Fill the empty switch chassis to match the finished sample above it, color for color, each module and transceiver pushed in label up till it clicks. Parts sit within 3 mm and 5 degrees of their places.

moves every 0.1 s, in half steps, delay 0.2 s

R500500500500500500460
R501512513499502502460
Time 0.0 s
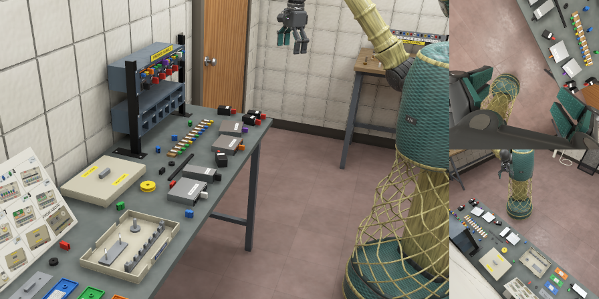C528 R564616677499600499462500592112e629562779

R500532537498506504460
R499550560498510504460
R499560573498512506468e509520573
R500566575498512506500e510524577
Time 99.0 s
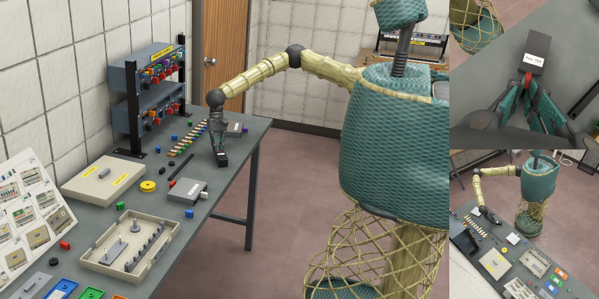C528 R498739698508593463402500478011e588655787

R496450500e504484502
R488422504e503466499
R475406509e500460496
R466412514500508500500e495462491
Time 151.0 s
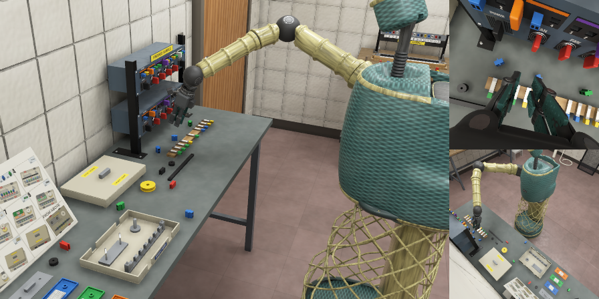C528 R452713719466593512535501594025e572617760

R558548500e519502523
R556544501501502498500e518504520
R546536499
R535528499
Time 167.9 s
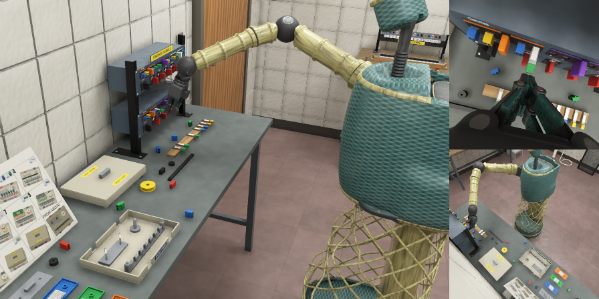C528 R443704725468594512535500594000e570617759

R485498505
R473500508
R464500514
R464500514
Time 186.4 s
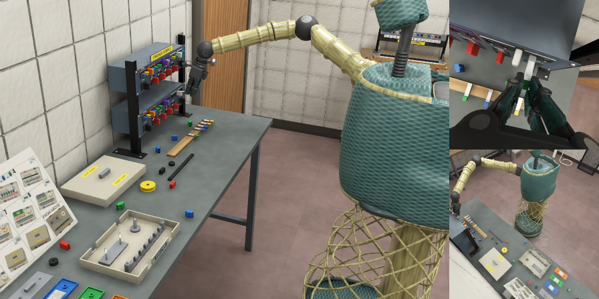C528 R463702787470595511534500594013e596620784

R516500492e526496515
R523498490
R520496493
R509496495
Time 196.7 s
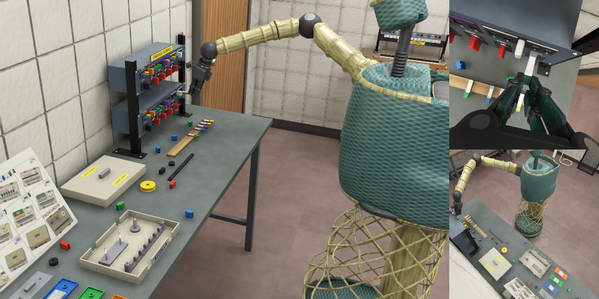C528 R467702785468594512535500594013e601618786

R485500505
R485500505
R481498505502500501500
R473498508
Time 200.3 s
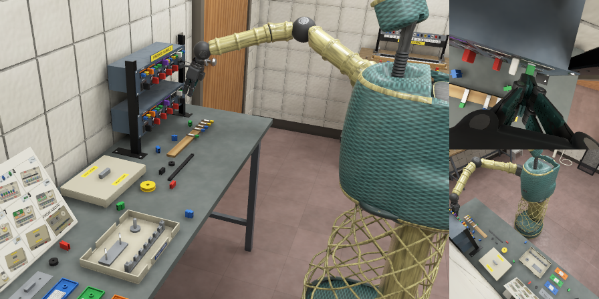C528 R459704788469594511535500594000e593622783

hold
R470500510
hold
R473500508
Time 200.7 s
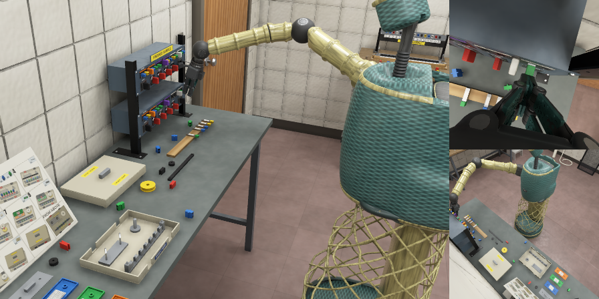C528 R458703788471595511535500594000e592623782

R488500504
R507500499
R531504489
R553510481499500502519e547490528
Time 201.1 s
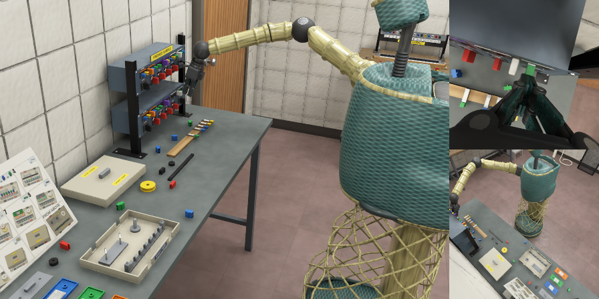C528 R459704788470595511535500594000e592622782

R567520479e552496532
R569536485e551498529
R564546487e544498524
R560550485e537504521
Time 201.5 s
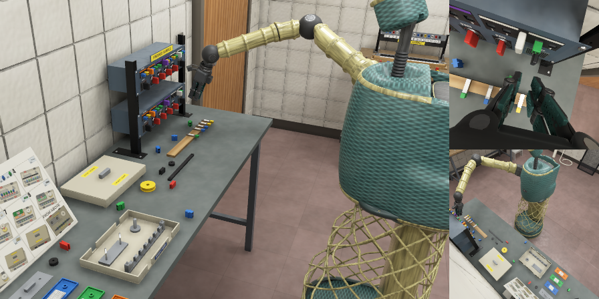C528 R470707785467594512535500594026e602620788

R556548484e533506520
R558548485e531508519
R557548486501502498500e531510519
R553546487
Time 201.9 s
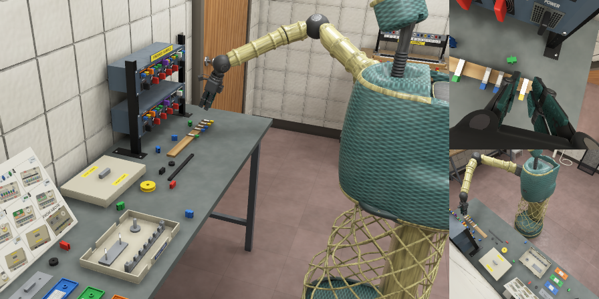C528 R482718782467594512535500594025e611620793

R544538488
R532526489
R520516493
R512508496
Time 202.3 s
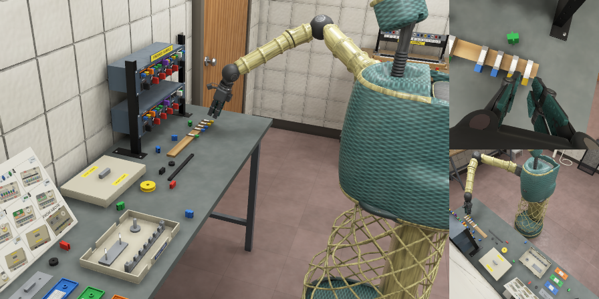C528 R493728780468594513536500593025e617621796

R504504500
hold
hold
hold
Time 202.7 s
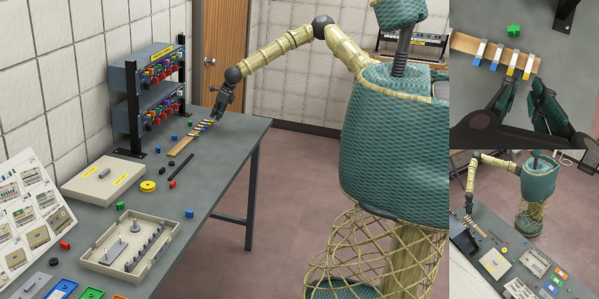C528 R495729779468594513536500593025e618622797

R495518502
R489538506500502500500
R491542507e485522500
R495530502
R501516498
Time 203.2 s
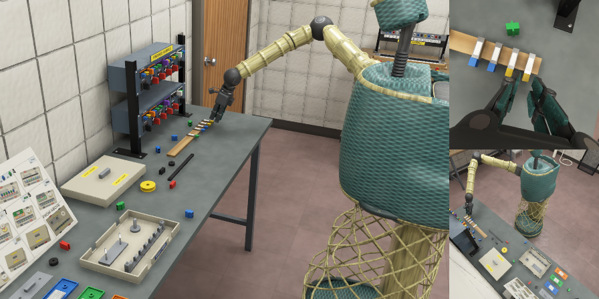C528 R494733780468594513536500593025e616623796

R501506498
R501504498
R501504498
hold
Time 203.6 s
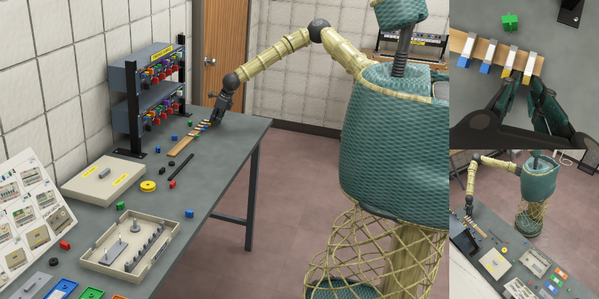C528 R494738781468594513537500593025e614626796

hold
R498498499500500500475
hold
hold
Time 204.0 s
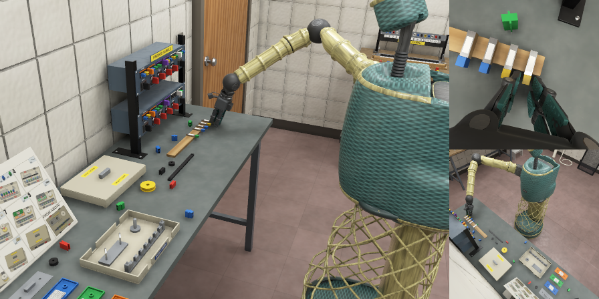C528 R494739780468594513537500593025e614626796

R501500498
R501496498
R501472498
R497444497e517480500
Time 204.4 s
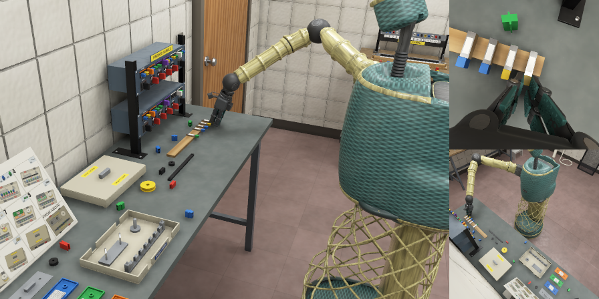C528 R493739781468594513537500593013e614626796

R488426487e512474496
R477428476e496470488
R461438463e474472479
R450450452500498500500
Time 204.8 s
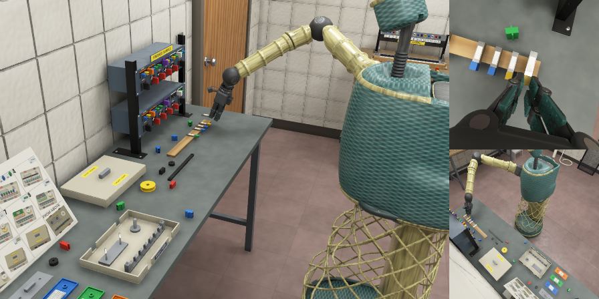C528 R493729779468594512537500593013e616622796

R446458448
R446460446
R445460445e450484465
R443460444e450488465
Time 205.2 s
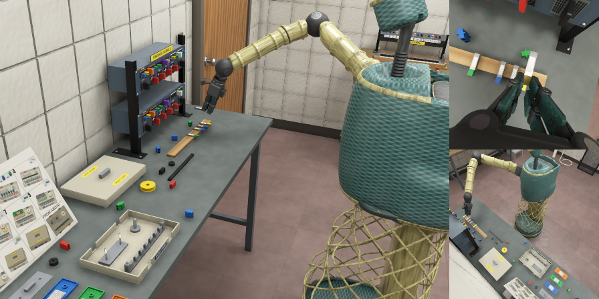C528 R483717770468594512536500593013e609617790

R438460445500498500500e447490461
R437460447e444488456
R437466457e447496459
R442474472e453504466
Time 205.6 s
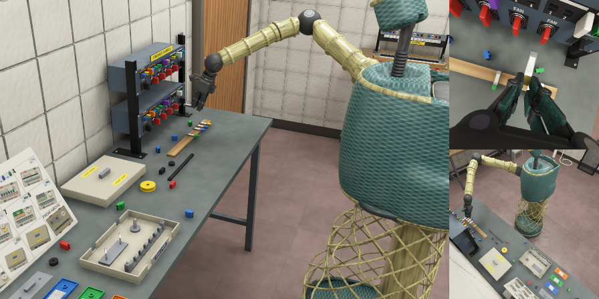C528 R470708758468594512535500594013e597613782

R453484488
R465490497
R477496499
R487498501
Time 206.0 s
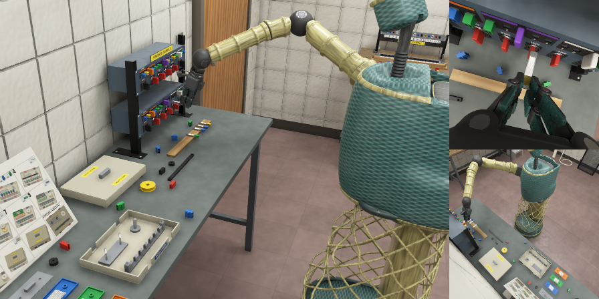C528 R458703752469594512535500594013e587613774

hold
R497498501
R500498500
hold
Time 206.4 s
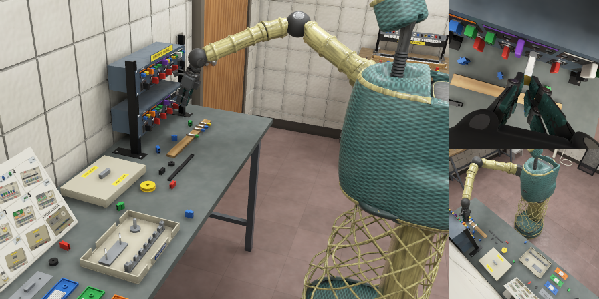C528 R454702752468594512535500594013e585614773

hold
hold
hold
R500500500
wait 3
R495498502
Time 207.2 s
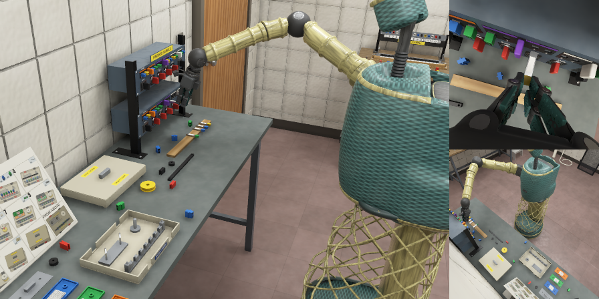C528 R454702752468594512535500594013e585614773

R487500506501502498500
R483500504
R483500504
R483498506
R480500507e486518497
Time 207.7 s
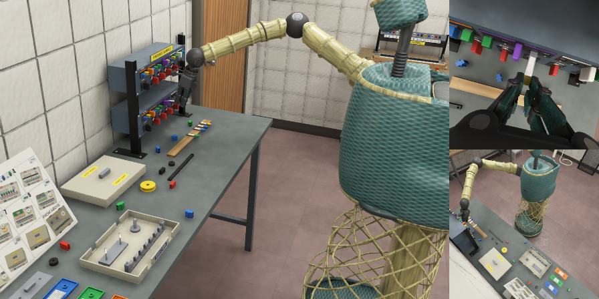C528 R452702753469594512536500593013e583615771

R485500505e492514499
Re498502499
hold
hold
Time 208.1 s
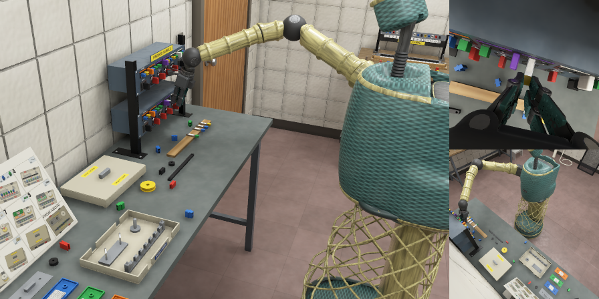C528 R448703754469594512536500593013e580618770

R500500500500500500510
R500500500500500500506
hold
hold
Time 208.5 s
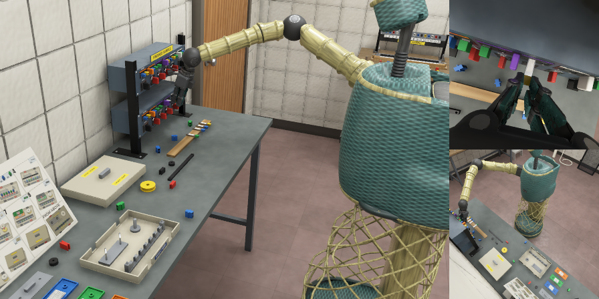C528 R448702754469594512536500593013e580617770

R501498498
R509500495
R518504492499498502500
R525504491
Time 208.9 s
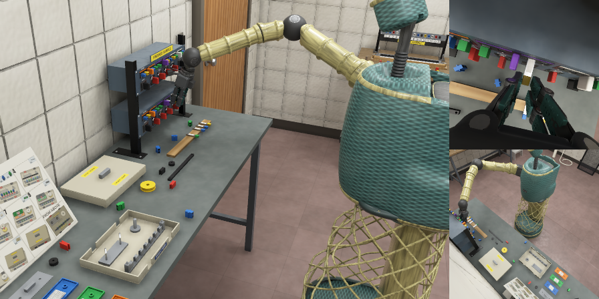C528 R448702755469594512536500593019e580617770

R525504491501500503500
R516504493
hold
hold
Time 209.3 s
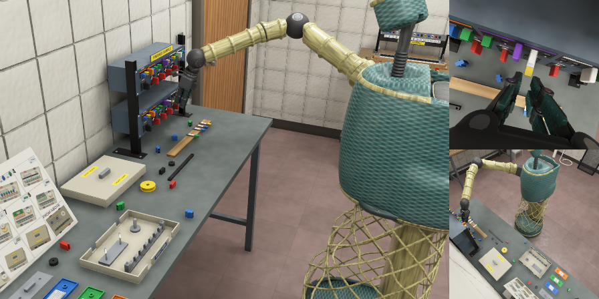C528 R453703753467594512535500594019e584615772

R500498500501500498481
hold
R501498498500500500500
hold
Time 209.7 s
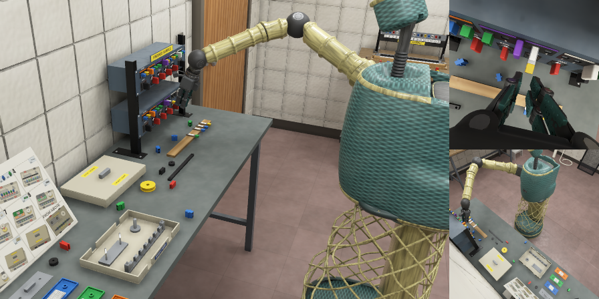C528 R454704753468594512535500594014e584615772

R498500499
R490500503
R483500504
R473500508
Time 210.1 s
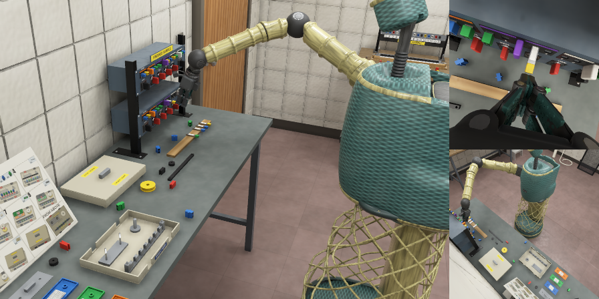C528 R454704753468594512535500594000e584615772

R464500514e478524491
R465502512e478524491
R469502511
R475498507
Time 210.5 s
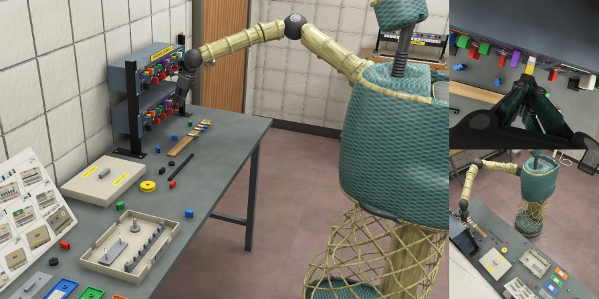C528 R448703755468594512535500594000e580618770

R470498510
R469500511
hold
R470500510
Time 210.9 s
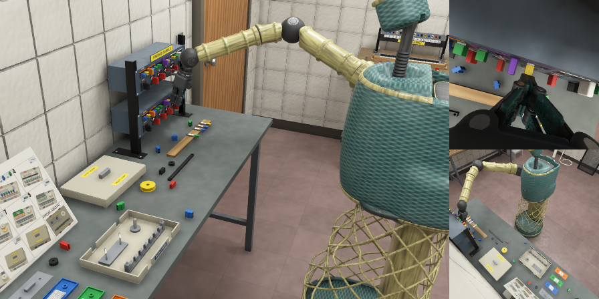C528 R446703755470595512535500594000e577620768

hold
R472500510
R488500504
R505500498
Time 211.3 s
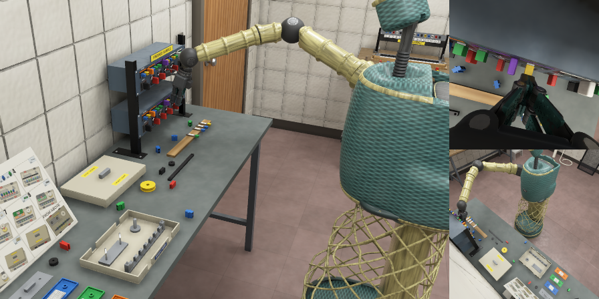C528 R446703755471595511535500594000e577620768

R530504490e532482522
R554510483499500502519e540484529
R568522487e543486532
R569536494e541492532
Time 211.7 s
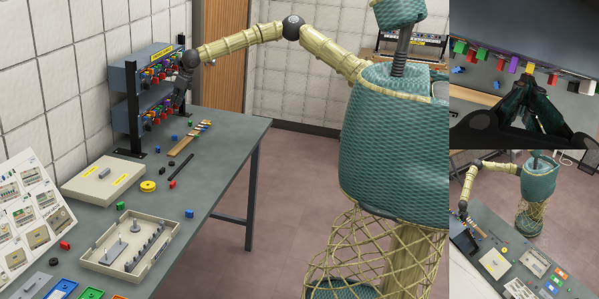C528 R448704755468594512535500594000e581617771

R565548500e537498530
R561548503e534500527
R564548502e533504526
R565550500e531506525
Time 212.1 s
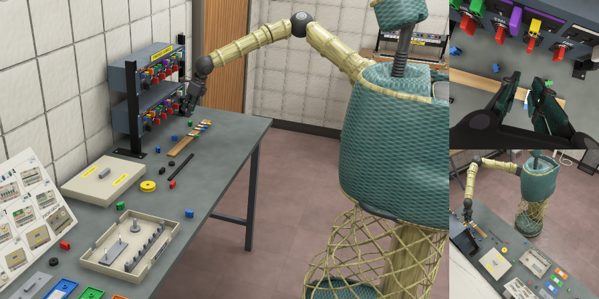C528 R463712753467594512535500594025e590615777

R562548501e529508525
R556546501501502498500e526506521
R547538502
R534526501
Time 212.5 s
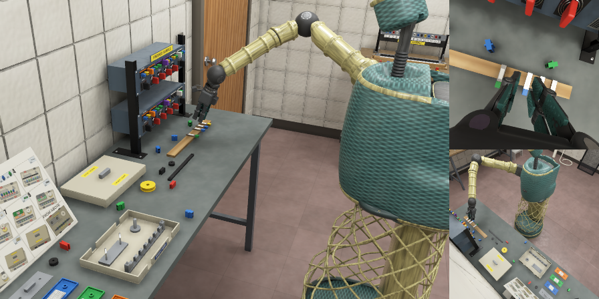C528 R476722754467594512535500594025e597616783

R522516500
R513508501
hold
R501500498
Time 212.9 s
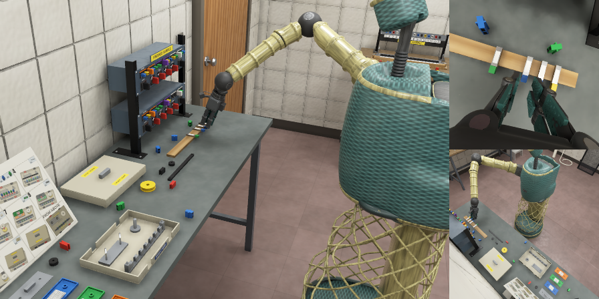C528 R484729754468594513536500593025e600617786

hold
hold
R494520500
R489538500
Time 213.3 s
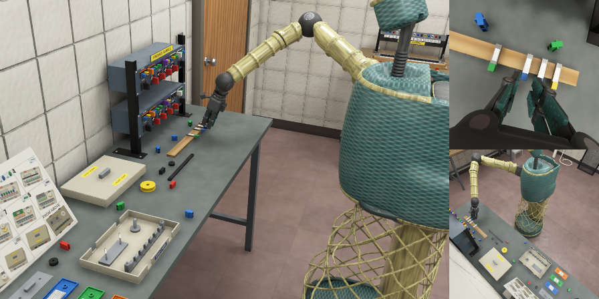C528 R485729754468594513536500593025e601617786

R492540499e484522498
R496528498e491518501
R501514498
R501506498
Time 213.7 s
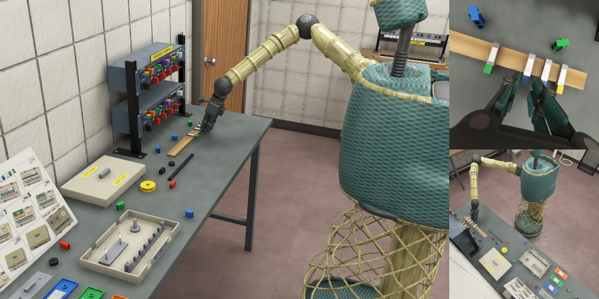C528 R483735754468594513536500593025e598620785

R501506498
R500506500
hold
hold
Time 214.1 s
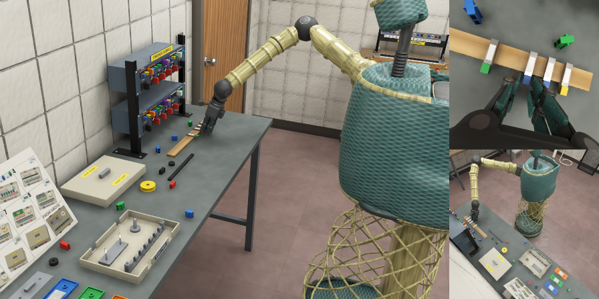C528 R483738754468594513536500593025e597621785

hold
R499498497500500500475
hold
hold
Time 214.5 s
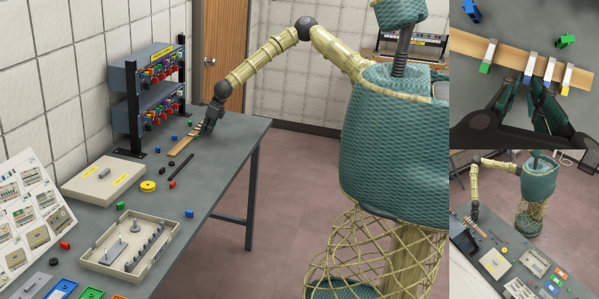C528 R483739754468594513536500593025e597621785

hold
R501484498
R500456500
R494430500e521472502
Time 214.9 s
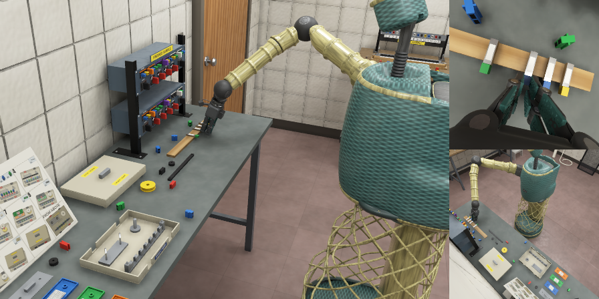C528 R483738754468594513536500593013e597621785

R483420500e515476500
R470424501
R457428504
R449432503
